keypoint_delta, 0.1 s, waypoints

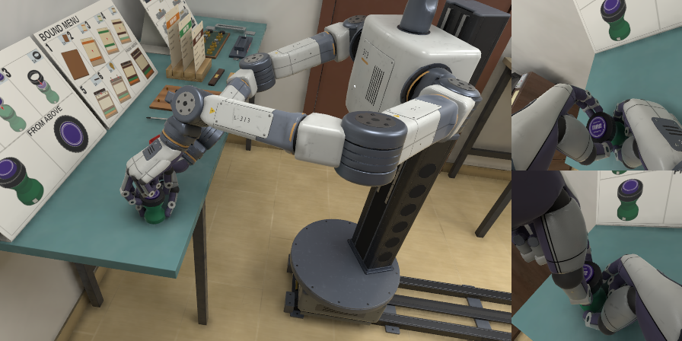R -187 584 557, 2 67 -74, -100 1 -2, 25, tips 13 19 124, 15 73 125, 6 45 63, -10 43 56, -22 42 51. L -187 526 552, 0 100 0, 88 0 47, 45, tips 16 -16 124, 24 -75 125, 6 -76 125, -10 -42 56, -22 -42 51. Base. Camera 599, 4 63 78, 100 -7 0

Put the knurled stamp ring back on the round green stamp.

R500501499484502503513501503t495517496i502482496m500500500r500499500l501499500 L500503500492500457508500542t499482497i500508499m500509498r500500500l500500500 B500500500
